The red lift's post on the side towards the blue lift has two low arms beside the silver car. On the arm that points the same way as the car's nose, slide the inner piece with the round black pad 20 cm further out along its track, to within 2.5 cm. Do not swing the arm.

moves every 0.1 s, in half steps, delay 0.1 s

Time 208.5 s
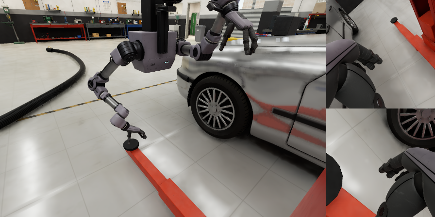C529 R457688469516597481578500562096t515488623i526604625m505606626r484606622l460602603e387598511 L576523412501600500437501578096t515512623i526395624m505394625r484394622l460398603e561537484

hold
hold
hold
hold
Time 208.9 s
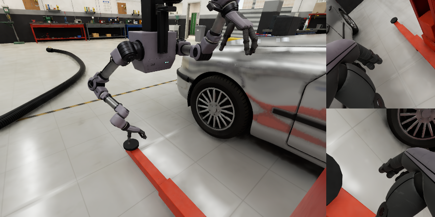C529 R457688469516597481578500562096t515488623i526604625m505606626r484606622l460602603e387598511 L576523412501600500437501578096t515512623i526395624m505394625r484394622l460398603e561537484

done
